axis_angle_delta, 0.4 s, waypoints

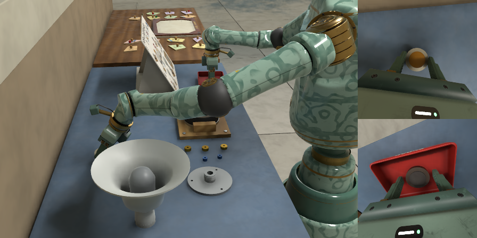R 537 -341 16, 0 0 -100, -35 94 0, 75. L 680 365 35, 52 2 -85, 5 -100 1, 56. Base. Camera 86 1215 688, 32 -82 -47, -93 -36 -1

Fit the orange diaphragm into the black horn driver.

right position: 0.0 0.1 0.4; rotation: -0.48 -0.85 -0.20 0.2
left position: -0.5 -0.9 8.5; rotation: 0.02 -0.01 -1.00 5.2; gripper: 5.3
base: 0.0 0.0 0.0
